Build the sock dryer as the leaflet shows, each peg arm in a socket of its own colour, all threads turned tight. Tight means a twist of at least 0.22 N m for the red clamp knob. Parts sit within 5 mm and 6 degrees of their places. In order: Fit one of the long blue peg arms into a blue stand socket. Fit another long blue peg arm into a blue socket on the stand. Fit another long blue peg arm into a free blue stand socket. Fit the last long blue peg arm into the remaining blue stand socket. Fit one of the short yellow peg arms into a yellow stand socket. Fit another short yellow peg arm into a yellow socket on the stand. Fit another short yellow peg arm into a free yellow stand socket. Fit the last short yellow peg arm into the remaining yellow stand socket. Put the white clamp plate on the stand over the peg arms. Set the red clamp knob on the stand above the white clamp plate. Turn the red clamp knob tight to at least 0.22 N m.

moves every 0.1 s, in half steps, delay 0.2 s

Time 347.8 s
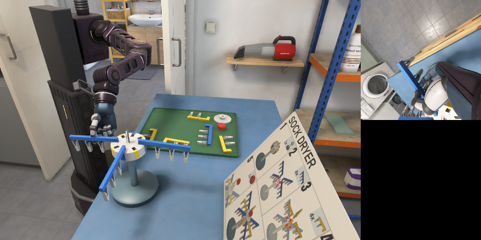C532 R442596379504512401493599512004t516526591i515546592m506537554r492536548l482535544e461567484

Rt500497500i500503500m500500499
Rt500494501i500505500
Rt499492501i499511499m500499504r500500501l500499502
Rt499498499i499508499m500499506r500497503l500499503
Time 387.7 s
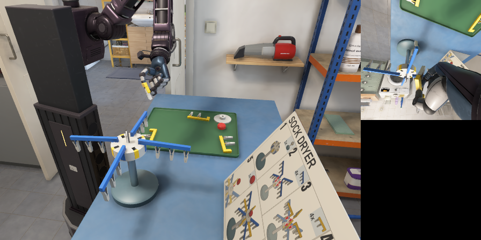C532 R473571410458498409537591480003t514527590i515548592m506538554r492536547l482535543e482492488

R479532487521476534500
R487520494511488518500t501507497i501493496
Rt501504498i500495497l500500499
R497500503502500501500t500503499i499496498m500500501l499500500
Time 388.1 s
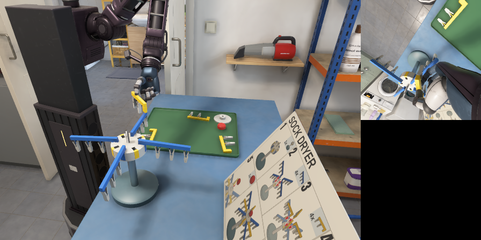C532 R468579406478505403509600504003t514528590i517548592m506538553r492536547l482535543e483495482

R499498504l500500501
Rr500500501
Rm500500501
hold
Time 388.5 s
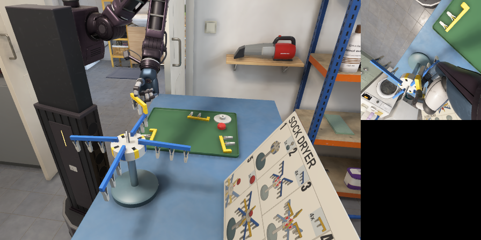C532 R468579406479507403507600505003t514527590i515548592m506538553r492536547l482535543e483496481

hold
R487500494500498500500
R474500483501496503500
R451502468505496506500
R436504457508496507500
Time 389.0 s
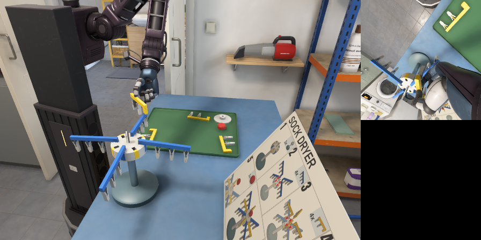C532 R468579405479507402507600505003t514527590i515548592m506538554r492536548l482535544e482495480

R434514456506496506500
R444526464505498506500t501505498i501495498
R465538478t501506497i501494497
R484540491t501507497m500500499r499500499l500500499
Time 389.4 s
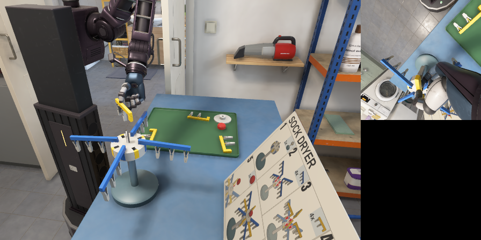C532 R457581397482510402503599510003t514527590i515548592m506538554r492536548l482535544e474495469

R494534500500500500500t501508497i501493496
R497520503t501505498i501495497
R497508503t501504499i501496498
R499502504m500500501
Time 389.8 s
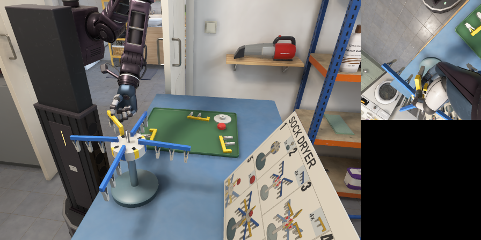C532 R452589394482511402502599511003t514527590i515548592m506538554r491536548l482535543e472500460

Rr500500501l501500501
hold
hold
R501498503499496502500
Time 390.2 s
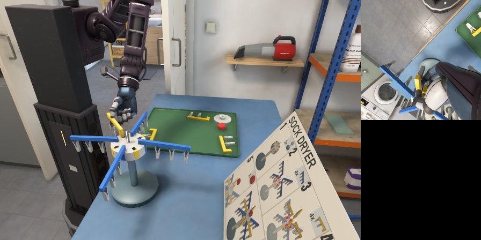C532 R452590394482511402502599511003t514527591i516548592m506538554r491536548l482535544e472501459

R503500503499494502500
R501504504
R499506504
R499508504
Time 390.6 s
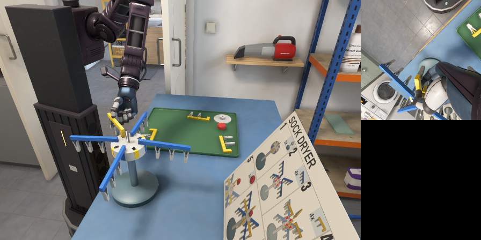C532 R453590394484510402501599511003t514527591i516548592m506538554r491536549l482535544e472501459

R499510502
R499510502
R499508502
R499504502
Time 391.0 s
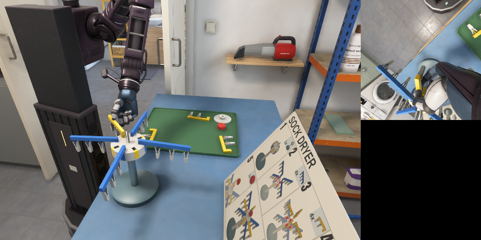C532 R453592394484510402501599510003t514527591i516548592m506538554r491536549l482535544e472502458

hold
R499500502
hold
hold
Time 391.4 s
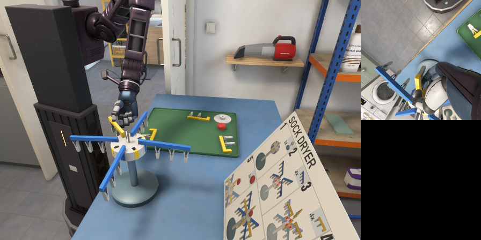C532 R453593394484510402501599510003t515527591i516548592m506538554r491536549l482535544e472503457

R499502502e490500491
R499506502e485502487
R500510500499498502500e477502480
R500510500t499505498e474504477
